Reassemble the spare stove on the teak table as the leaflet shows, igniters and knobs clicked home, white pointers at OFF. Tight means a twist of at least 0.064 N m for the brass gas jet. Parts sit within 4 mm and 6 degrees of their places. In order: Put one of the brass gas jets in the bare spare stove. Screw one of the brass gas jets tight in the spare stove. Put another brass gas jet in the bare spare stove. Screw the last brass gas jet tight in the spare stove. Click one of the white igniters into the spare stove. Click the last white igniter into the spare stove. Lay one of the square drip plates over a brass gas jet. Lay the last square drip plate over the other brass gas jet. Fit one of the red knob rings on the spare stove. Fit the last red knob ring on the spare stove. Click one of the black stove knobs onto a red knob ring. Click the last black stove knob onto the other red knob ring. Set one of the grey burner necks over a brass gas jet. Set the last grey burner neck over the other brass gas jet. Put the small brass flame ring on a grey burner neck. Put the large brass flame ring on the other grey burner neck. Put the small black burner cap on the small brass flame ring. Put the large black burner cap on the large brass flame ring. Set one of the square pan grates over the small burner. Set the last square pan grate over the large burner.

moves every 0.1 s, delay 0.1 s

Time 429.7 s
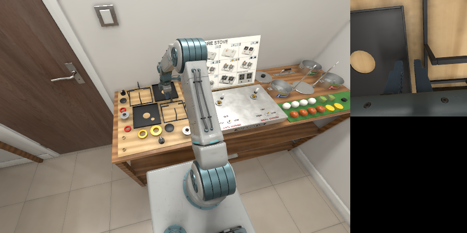C554 R488673416500600500523500403016e514559352 E486554

R500510500
hold
hold
hold
R500500500500500500484
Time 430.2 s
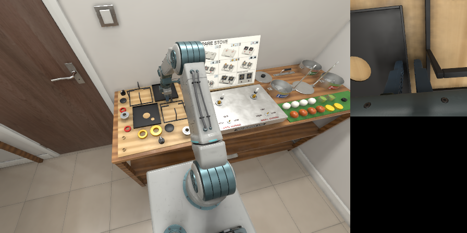C554 R488677416500600500523500403016e513561354 E486554

hold
hold
hold
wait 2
R500483500
R500465500
